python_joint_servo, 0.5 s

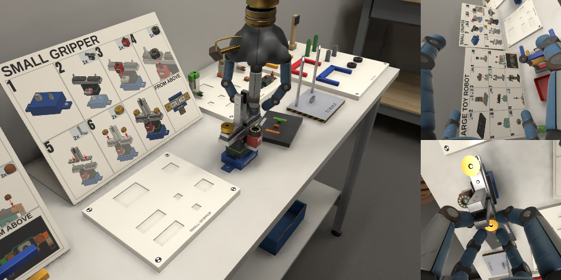R joints 44 77 -87 99 78 -95 111, 705 -207 978, 0 0 -100, 54 -84 0, 31, tips 0 -25 178, 25 -1 178, 2 26 178, -25 1 178. L joints 80 55 -49 98 102 -89 33, 659 499 1186, 51 -70 -50, -86 -48 -19, 195, tips 0 110 179, 110 0 179, 0 -110 179, -110 0 179. Torso joints 355. Camera 296 391 1387, 55 -60 -58, -75 -67 -1
right.servo_j([0.772, 1.346, -1.513, 1.721, 1.353, -1.656, 1.936])
right.gripper.move(0.031)
right.move_thumb(0.000, -0.025, 0.178)
right.move_index(0.025, -0.001, 0.178)
right.move_middle(0.002, 0.026, 0.178)
right.move_ring(-0.025, 0.001, 0.178)
left.servo_j([1.399, 0.963, -0.864, 1.715, 1.783, -1.560, 0.569])
left.gripper.move(0.195)
left.move_thumb(0.000, 0.110, 0.179)
left.move_index(0.110, 0.000, 0.179)
left.move_middle(0.000, -0.110, 0.179)
left.move_ring(-0.110, 0.000, 0.179)
torso.move(0.355)

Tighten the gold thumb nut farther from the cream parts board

right.servo_j([0.776, 1.376, -1.547, 1.723, 1.378, -1.617, 1.431])
right.gripper.move(0.034)
right.move_thumb(0.000, -0.026, 0.179)
right.move_index(0.026, 0.000, 0.179)
right.move_middle(0.000, 0.026, 0.179)
right.move_ring(-0.026, 0.000, 0.179)
